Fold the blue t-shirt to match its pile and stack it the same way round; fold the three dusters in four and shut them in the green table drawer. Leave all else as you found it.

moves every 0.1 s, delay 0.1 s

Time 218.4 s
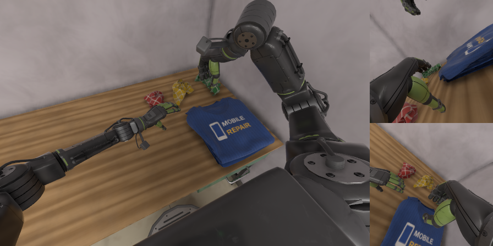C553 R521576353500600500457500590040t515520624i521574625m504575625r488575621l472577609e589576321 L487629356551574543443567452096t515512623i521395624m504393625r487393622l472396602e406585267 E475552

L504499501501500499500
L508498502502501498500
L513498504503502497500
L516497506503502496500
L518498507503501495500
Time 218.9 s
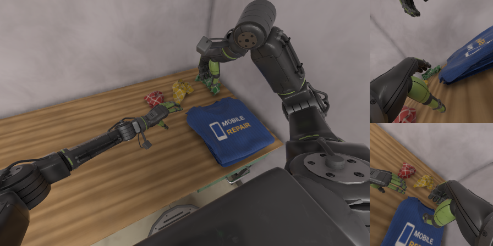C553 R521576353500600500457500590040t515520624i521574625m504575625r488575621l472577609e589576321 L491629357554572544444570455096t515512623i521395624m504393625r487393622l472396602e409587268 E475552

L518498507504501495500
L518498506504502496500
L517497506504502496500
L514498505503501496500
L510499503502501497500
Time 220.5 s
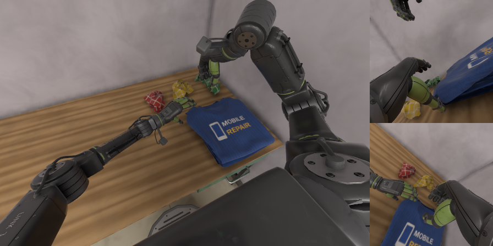C553 R521576353500600500457500590040t515520624i521574625m504575625r488575621l472577609e589576321 L507628364563562547451579463096t515512623i521395624m504393625r487393622l472396602e426593273 E475552

L507499501
L507499501
L507498501
L507498501
L506499501
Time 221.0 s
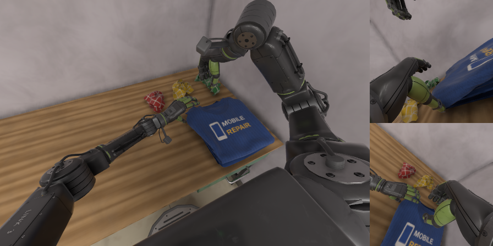C553 R521576353500600500457500590040t515520624i521574625m504575625r488575621l472577609e589576321 L511628365563562547451579463096t515512623i521395624m504393625r487393622l472396602e430593275 E475552

L507499501
L507498501
L506498501
L506498501
L506497501
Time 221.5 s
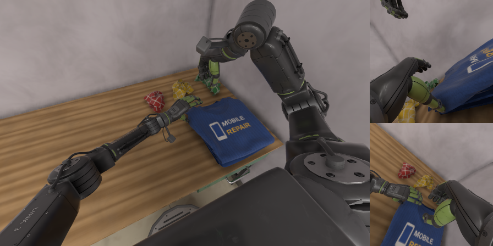C553 R521576353500600500457500590040t515520624i521574625m504575625r488575621l472577609e589576321 L515628367563562547451579463096t515512623i521395624m504393625r487393622l472396602e433593276 E475552

L506497501
L507497502
L507496502
L507496501
L505496500
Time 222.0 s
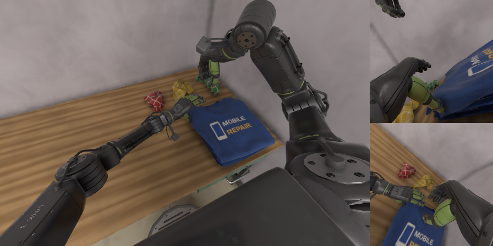C553 R521576353500600500457500590040t515520624i521574625m504575625r488575621l472577609e589576321 L518627368563562547451578463096t515513623i521395624m504393625r487393622l472396602e437592277 E475552

L504497500
Lt501498501
L500498499
Lt502497501
hold
hold
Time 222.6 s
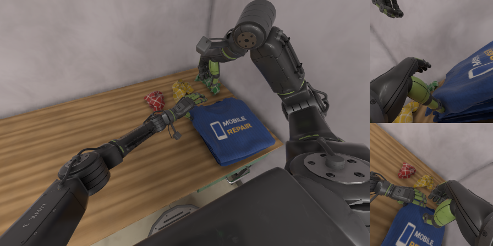C553 R521576353500600500457500590040t515520624i521574625m504575625r488575621l472577609e589576321 L520626369563562547451578463096t515511623i521395624m504393625r487393622l472396602e439592278 E475552

hold
hold
hold
hold
hold
Lt501500500
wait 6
Lt500500499
hold
hold
Lt500499500
Lt501497501
Lt501496501
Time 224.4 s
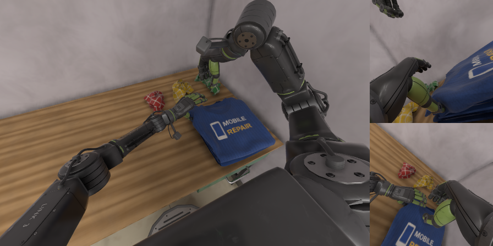C553 R521576353500600500457500590040t515520624i521574625m504575625r488575621l472577609e589576321 L520626369563562547451579463096t515512622i521395624m504393625r487393622l472396602e439592278 E475552

Lt501495501
hold
Lt500499500
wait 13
R503503501501501500500e510496495
R507508505501502500500e519493490
R512513509502503501500e524496484
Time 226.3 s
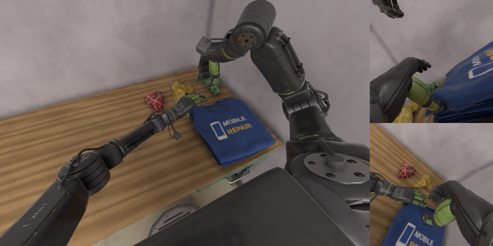C553 R521577354500600501458499591040t515520624i521574625m504575625r488575621l472577609e590575320 L520626369563562547451579463096t516508623i521395624m504393625r487393622l472396602e439592278 E475552

R516518512503504502500
R517520513503505501500 Lt500502500
R517519513503505501500 Lt500503500
R516519513503504501500e518503481 Lt500503500
R516519513503504501500e515504482 Lt500501500
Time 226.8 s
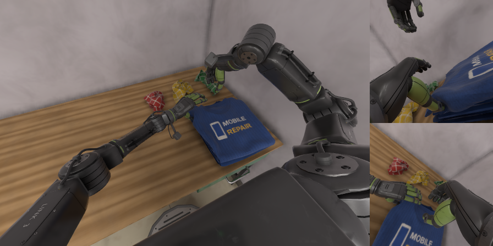C553 R529587361498600505465495594040t515520624i521574625m504575625r488575621l472577609e602575311 L520626369563562547451579463096t515510623i521395624m504393625r487393622l472396602e439592278 E475552

R516520513503505501500e514502483 Lt500499500
R516519513504505501500
R517519513504505501500 Lt500498500
R516519513503504501500
R513515511502504501500
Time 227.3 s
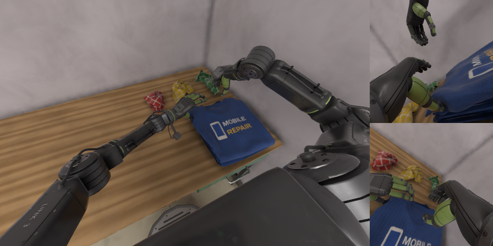C553 R539598369497599511473489596040t515520624i521574625m504575625r488575621l472577609e610575302 L520626369563562547451579463096t515510623i521395624m504393625r487393622l472396602e439592278 E475552

R509510507502503500500
R504505503
hold
hold
hold
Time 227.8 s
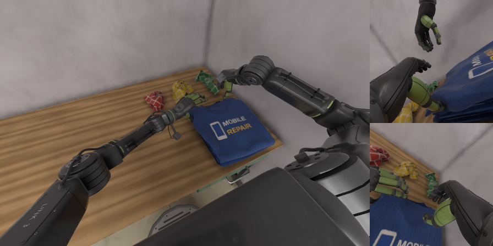C553 R543604373497599513478486596040t515520624i521574625m504575625r488575621l472577609e612575299 L520626369563562547451579463096t515509623i521395624m504393625r487393622l472396602e439592278 E475552

Lt501499500
hold
hold
Lt500499501
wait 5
Lt500500499
hold
hold
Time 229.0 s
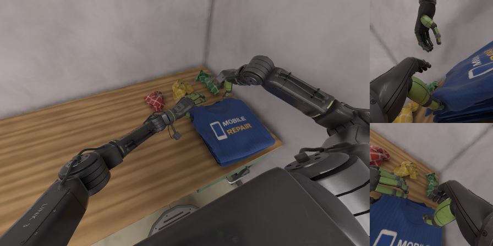C553 R543604373497599513477486596040t515520624i521574625m504575625r488575621l472577609e612575299 L520626369563562547451579463096t516508623i521395624m504393625r487393622l472396602e439592278 E475552

Lt500500501
Lt500499501
hold
Lt500500499
hold
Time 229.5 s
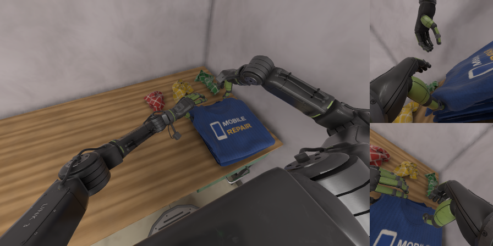C553 R543604373497599513477486596040t515520624i521574625m504575625r488575621l472577609e612575299 L520626369563562547451579463096t516507624i521395624m504393625r487393622l472396602e439592278 E475552

Lt500501500
hold
Lt500501500
Lt500502500
hold
Lt500501500
Lt501499500
hold
Re495516499 Lt501499500
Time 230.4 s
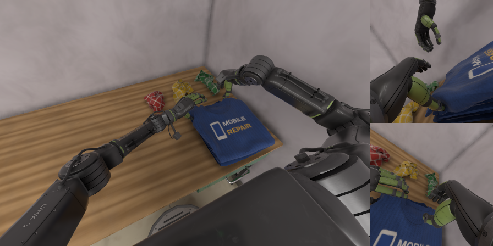C553 R543604373497599513477486596040t515520624i521574625m504575625r488575621l472577609e612575299 L520626369563562547451579463096t515510623i521395624m504393625r487393622l472396602e439592278 E475552

R499498499e488530499 Lt500499500
Re484535498
R500498499e481534498 Lt500499500
R500498499e479535498
Re476533499
